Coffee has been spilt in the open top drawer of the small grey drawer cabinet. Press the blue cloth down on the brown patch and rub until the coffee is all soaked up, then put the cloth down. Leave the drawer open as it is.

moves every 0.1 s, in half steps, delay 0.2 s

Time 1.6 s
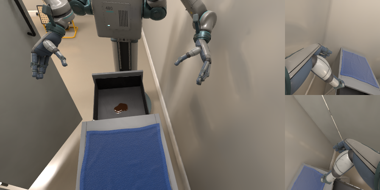C551 R424594355538550422409533476093t515490622i521603619m504605623r487605619l472601598e376533457 L551599363434561456439492579093t515510622i521397619m504395623r487394619l472398598e510521442

hold
L499502497501500498500
L495512493503504495500
L487528482505512487500e509504487
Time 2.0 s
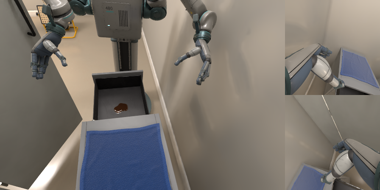C551 R424594355538550422409533476093t515490622i521603619m504605623r487605619l472601598e376533457 L551599363434561456439492579093t515510622i521397619m504395623r487394619l472398598e510521442

L478548468509520478500e517506480
L468566458512528468500e519512469
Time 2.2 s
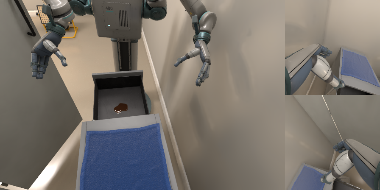C551 R424594355538550422409533476093t515490622i521603619m504605623r487605619l472601598e376533457 L550601362435564458441493580093t515510622i521397619m504395623r487394619l472398598e509521442

L456580450512536461500e519516460
L441592440510544455500e525522452
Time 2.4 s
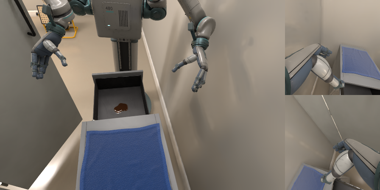C551 R424594355538550422409533476093t515490622i521603619m504605623r487605619l472601598e376533457 L548607358438571466447495585093t515510622i521397619m504395623r487394619l472398598e511522439

L431598434509548453500e527528449
L417600429504552450500e531534446
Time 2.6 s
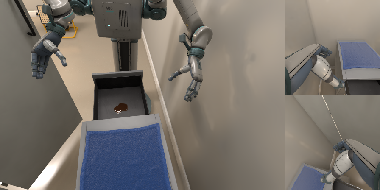C551 R424594355538550422409533476093t515490622i521603619m504605623r487605619l472601598e376533457 L541619352448584481464499593093t515510622i521397619m504395623r487394619l472398598e515525432

L406596425498556452500e534540444
L399584422493556453500e534548444
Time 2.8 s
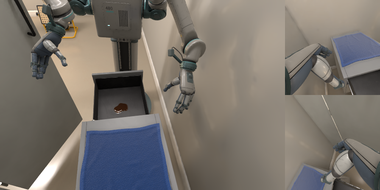C551 R424594355538550422409533476093t515490622i521603619m504605623r487605619l472601598e376533457 L533630344462592492483502599093t515510622i521397619m504395623r487394619l472398598e519529426

L394568419486554454500e535552446
L393548421482550457500e535554451
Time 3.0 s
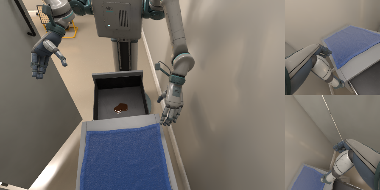C551 R424594355538550422409533476093t515490622i521603619m504605623r487605619l472601598e376533457 L525638338473596496500504600093t515510622i521397619m504395623r487394619l472398598e521531423

L395528420479546459500e533558454
L404508420477540463500e526562459
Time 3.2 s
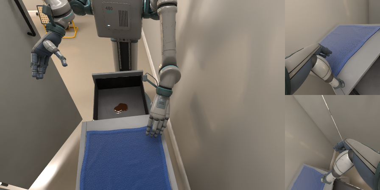C551 R424594355538550422409533476093t515490622i521603619m504605623r487605619l472601598e376533457 L514645330489599495521508597093t515510622i521397619m504395623r487394619l472398598e524537417

L414490423476534465500e521562461
L429476424477528467500e515560467
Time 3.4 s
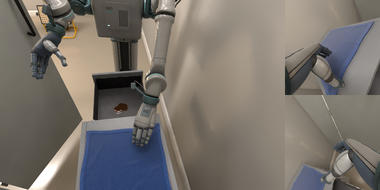C551 R424594355538550422409533476093t515490622i521603619m504605623r487605619l472601598e376533457 L504647321502599487538511592093t515510622i521397619m504395623r487394619l472398598e528543412

L445468428477524470500e510558472
L465466434480518474500e507552479
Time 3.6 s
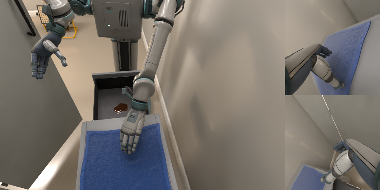C551 R424594355538550422409533476093t515490622i521603619m504605623r487605619l472601598e376533457 L496646313513597478550513586093t515510622i521397619m504395623r487394619l472398598e531550408

L486466445484512475500e507546483
L500470453487508477500e507542486
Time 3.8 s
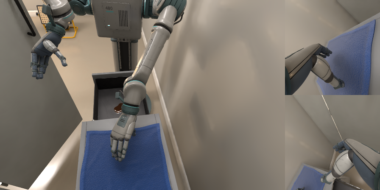C551 R424594355538550422409533476093t515490622i521603619m504605623r487605619l472601598e376533457 L491642305521593470558513580093t515510622i521397619m504395623r487394619l472398598e532556405

L512476461490504481500e506534489
L516482470492502485500e504526493
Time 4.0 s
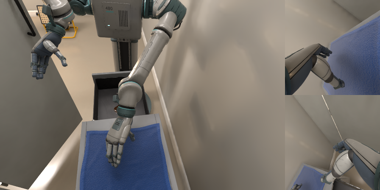C551 R424594355538550422409533476093t515490622i521603619m504605623r487605619l472601598e376533457 L491638298530588463563511577093t515510622i521397619m504395623r487394619l472398598e533563402

L516488479495500488500e505520496
L511492488
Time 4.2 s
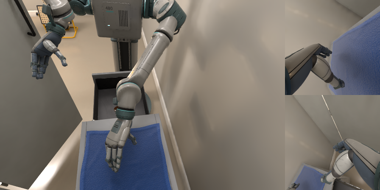C551 R424594355538550422409533476093t515490622i521603619m504605623r487605619l472601598e376533457 L492636295534586461564510576093t515510622i521397619m504395623r487394619l472398598e533565402

hold
hold
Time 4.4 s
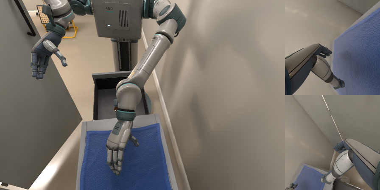C551 R424594355538550422409533476093t515490622i521603619m504605623r487605619l472601598e376533457 L494635293537584459564509576093t515510622i521397619m504395623r487394619l472398598e534567401

L499520497t500498500i500502501m500502500r500502500l500502501
L499542493t500495500i500504501m500505500r500505500l500503502
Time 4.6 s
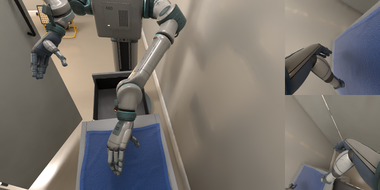C551 R424594355538550422409533476093t515490622i521603619m504605623r487605619l472601598e376533457 L494634293537584459564509576093t515510622i521397619m504395623r487394619l472398598e534568401

L501558489i500504501m500505500r500505500
L501560489t500495500m500505500r500505500
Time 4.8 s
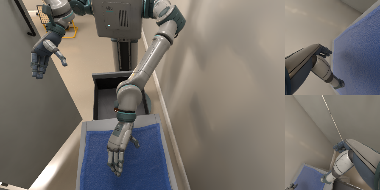C551 R424594355538550422409533476093t515490622i521603619m504605623r487605619l472601598e376533457 L494637293537584459564509576093t515509622i521398619m504396623r488396620l472400599e534569401

L499548493t500495500m500505500r500505500l500503501
L500534496t500496500m500504500r500504500l500503502
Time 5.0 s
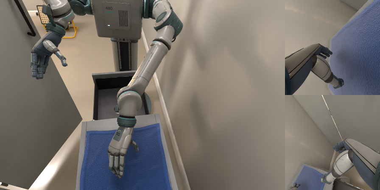C551 R424594355538550422409533476093t515490622i521603619m504605623r487605619l472601598e376533457 L494644292537584460564509576090t515505622i521401620m504400623r488400620l472401600e532572400

L499526497t500497500i500504501m500503500l500502501
L500520500l500502501
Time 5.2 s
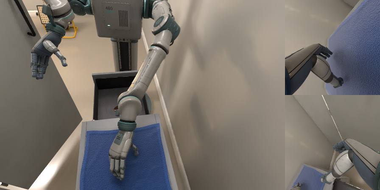C551 R424594355538550422409533476093t515490622i521603619m504605623r487605619l472601598e376533457 L494648291537584460564509576085t515502622i521401620m504403623r488403620l472403601e530576399

L500512500
hold
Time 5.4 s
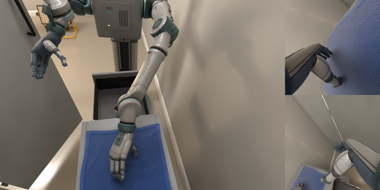C551 R424594355538550422409533476093t515490622i521603619m504605623r487605619l472601598e376533457 L494651291537584459564509576081t515501622i521404621m504405623r488404620l472404602e529579399

hold
hold
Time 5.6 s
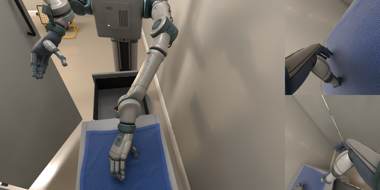C551 R424594355538550422409533476093t515490622i521603619m504605623r487605619l472601598e376533457 L494651291537584459564509576081t514500622i521405621m504405623r488404620l472405602e528579399

L500506500t501496500i500503501m500503500r500503500l500502501
L500508500t502495500i500506502m500505500r500504500l500501500
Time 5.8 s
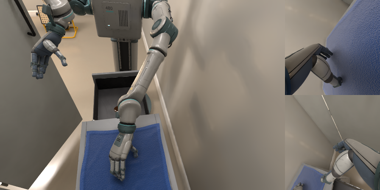C551 R424594355538550422409533476093t515490622i521603619m504605623r487605619l472601598e376533457 L494651291537584459564509576081t514500622i521405621m504405623r488404620l472406602e528579399

L501508498t502495500m500505500r500504500l500502501
Lt502496500r500504500l500503501
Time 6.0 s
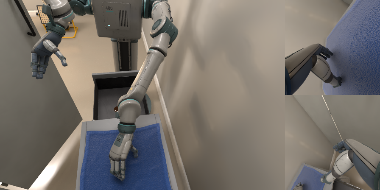C551 R424594355538550422409533476093t515490622i521603619m504605623r487605619l472601598e376533457 L494652291537584460564509576078t513499622i521406622m504406623r488406620l472406603e528579399

Lt503494501i500507501m500501500r500508500l500508503
Lt503485500i500511501m500503500
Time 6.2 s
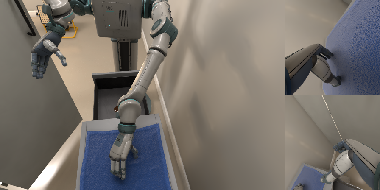C551 R424594355538550422409533476093t515490622i521603619m504605623r487605619l472601598e376533457 L494652291537584460564508576072t512497621i521410623m504410623r488408620l472407603e528579399

Lt504478499i500514500m500505500r500505500l500505502
Lt504477498i500513500m500507500r500503500l500503501
